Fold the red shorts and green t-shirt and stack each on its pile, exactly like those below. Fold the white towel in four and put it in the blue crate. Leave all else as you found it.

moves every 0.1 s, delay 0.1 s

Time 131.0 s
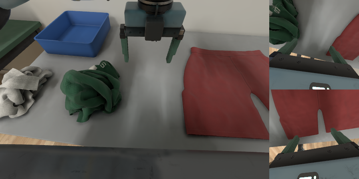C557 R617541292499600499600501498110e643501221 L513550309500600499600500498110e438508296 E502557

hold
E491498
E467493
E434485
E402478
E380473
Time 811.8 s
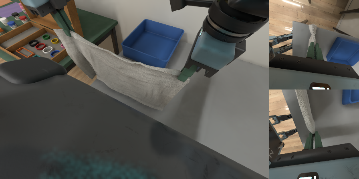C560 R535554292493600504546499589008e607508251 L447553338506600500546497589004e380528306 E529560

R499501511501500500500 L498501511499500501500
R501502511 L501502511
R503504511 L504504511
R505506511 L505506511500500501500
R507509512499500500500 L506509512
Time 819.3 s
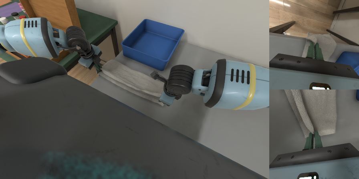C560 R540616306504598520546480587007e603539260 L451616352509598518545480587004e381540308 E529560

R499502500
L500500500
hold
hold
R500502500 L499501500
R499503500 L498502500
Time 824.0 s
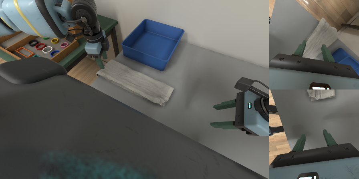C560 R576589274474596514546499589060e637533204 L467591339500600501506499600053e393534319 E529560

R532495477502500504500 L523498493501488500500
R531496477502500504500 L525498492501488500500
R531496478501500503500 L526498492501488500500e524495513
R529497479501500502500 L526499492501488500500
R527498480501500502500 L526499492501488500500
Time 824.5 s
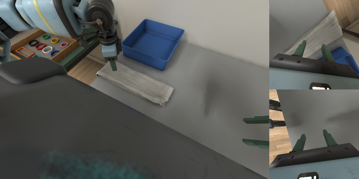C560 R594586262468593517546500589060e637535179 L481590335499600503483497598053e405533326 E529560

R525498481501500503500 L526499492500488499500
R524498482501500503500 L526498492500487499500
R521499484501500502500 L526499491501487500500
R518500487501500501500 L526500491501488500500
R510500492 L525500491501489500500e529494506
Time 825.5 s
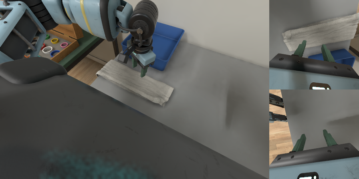C560 R610585250463591520546500589060e632536161 L509589326497600505441494581053e435531335 E529560

L522506491501491501497
L522506491501491500500
L521507491501491500500
L521508492500492500500
L520509492500492500500
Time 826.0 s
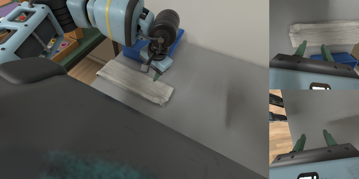C560 R610585250463591519546500589060e632536161 L521593321494600505428492569050e450533335 E529560

L520508492501492500500
L519508492501493501500
L518508492500493501500
L517509493500493500500
L516508493500494500500
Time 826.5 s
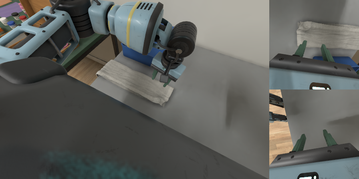C560 R610585250463591519546500589060e632536161 L532597317492600505419491558050e463535333 E529560

L514508493501494500500
L513507494501494500500e515501495
L513507495500495500500e514501495
L512506495500496500500
R500500500 L506504497
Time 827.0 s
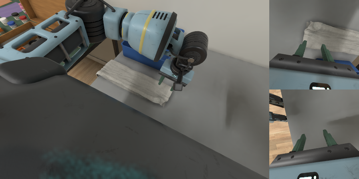C560 R610585250463591520546500589060e632536161 L540602314491599505413490548050e472537331 E529560

hold
hold
hold
hold
L502503500
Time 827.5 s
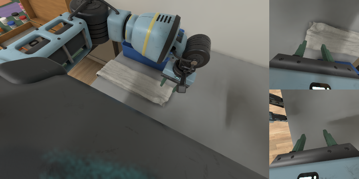C560 R610585250463591520546500589060e632536161 L542603313491599505412490546050e473538330 E529560

L504507501
L504510501
L504512501500501500503
L505513501
L505514500500501500500
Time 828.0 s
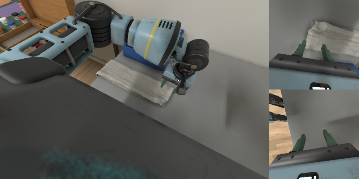C560 R610585250463591520546500589060e632536161 L544608313491599505412490547053e476541329 E529560

L504515501
L503515501500501500500
L502515500
L501515500500501500500
L501514500
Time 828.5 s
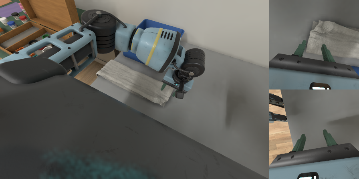C560 R610585250463591520546500589060e632536161 L546616314491599505413489548053e477545328 E529560

L500513500
L500511500
L500509500
L500506500
hold
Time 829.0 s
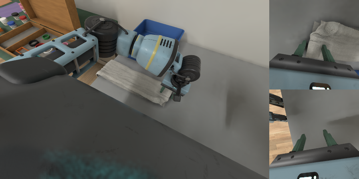C560 R610585250463591520546500589060e632536161 L546622314491599505413489549053e478549327 E529560

hold
hold
L499500501500500500495
L498500502500500500490
L497500502
L497500501500500499494
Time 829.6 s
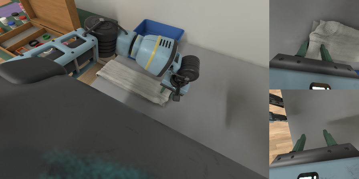C560 R610585250463591520546500589060e632536161 L545622314491599505413489549043e478549327 E529560

L497500501
L497500502500500500495
hold
L498501501500500500494
L497501502
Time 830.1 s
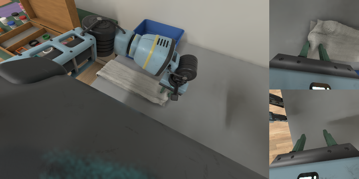C560 R610585250463591520546500589060e632536161 L544622315491599505413490549027e476549328 E529560

L497501502500500500495
L497500502
L497500501500500500494
L497501501
L497501502500500500492
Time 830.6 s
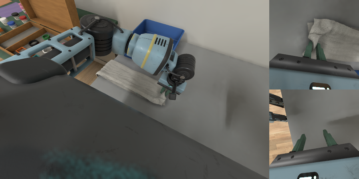C560 R610585250463591520546500589060e632536161 L542622316491599505413490549015e474549329 E529560

L496501503500500500492
L496500503500500500495
L497500502
hold
hold
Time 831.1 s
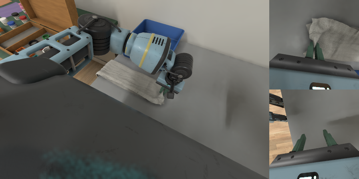C560 R610585250463591520546500589060e632536161 L540622317491599505413490549007e472548329 E529560

hold
L500501500
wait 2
L500497500
L500493499
L501490499
L501489499
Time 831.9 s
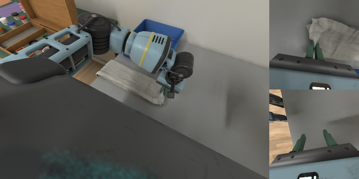C560 R610585250463591520546500589060e632536161 L540620316491599505413490549007e472548330 E529560

L501487499
L501487500
L501487500
L500488500
L500489500
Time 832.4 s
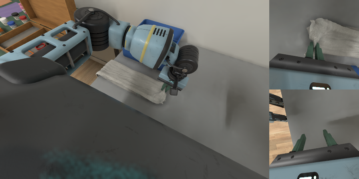C560 R610585250463591520546500589060e632536161 L541613316491599505413490549007e472544330 E529560

L500492500
L500495500
hold
hold
hold
L503498498500500501500
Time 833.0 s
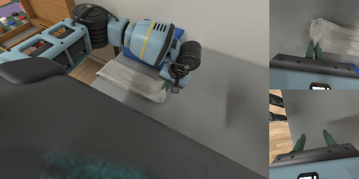C560 R610585250463591520546500589060e632536161 L541610316491599505413490549007e472542330 E529560

L505496497
L506494497501500502500
L505492498502500502500
L504490498
L503489498500499500500
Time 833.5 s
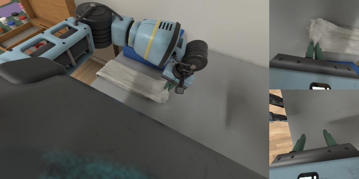C560 R610585250463591520546500589060e632536161 L543608315488599507414487549007e476541329 E529560

L502490499
L501491500500499501500
hold
hold
L500500499
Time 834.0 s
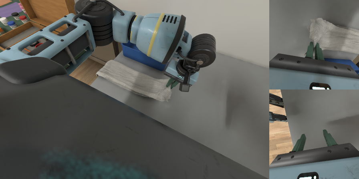C560 R610585250463591520546500589060e632536161 L544603315488599507413486548007e477538329 E529560

hold
hold
hold
hold
hold
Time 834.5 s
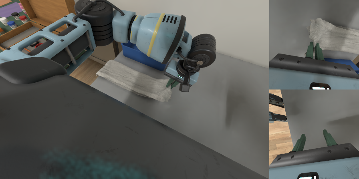C560 R610585250463591520546500589060e632536161 L544603314488599507413486548007e477538329 E529560

hold
hold
hold
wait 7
L497494502500499499500
L493487504e491489504
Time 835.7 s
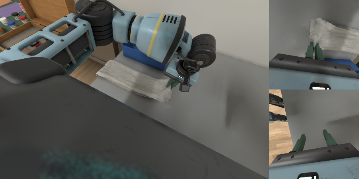C560 R610585250463591520546500589060e632536161 L544603314488599507413486548007e477538329 E529560

L491484506500500499500
L490484505500500499500
L489483506
L488482506501499499500
L487482508
